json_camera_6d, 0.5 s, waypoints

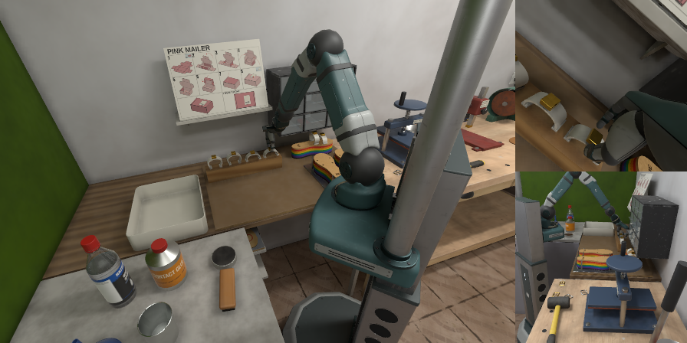R 63 -122 1217, -1 85 52, -29 -50 82, 19, tips 15 23 125, 16 70 126, 6 43 74. Base. Camera 1581, -6 -84 -54
{"arm": {"position": [0.063, -0.122, 1.217], "rotation": [-0.957, 0.146, -0.252, -0.291, -0.498, 0.817], "gripper": 0.019, "thumb": [0.015, 0.023, 0.125], "index": [0.016, 0.070, 0.126], "middle": [0.006, 0.043, 0.074]}, "base": [0.000, 0.000, 0.000]}

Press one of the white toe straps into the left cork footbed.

{"arm": {"position": [0.063, -0.121, 1.218], "rotation": [-0.957, 0.146, -0.251, -0.291, -0.499, 0.816], "gripper": 0.000, "thumb": [0.015, 0.032, 0.123], "index": [0.016, 0.060, 0.124], "middle": [0.006, 0.043, 0.073]}, "base": [0.000, 0.000, 0.000]}
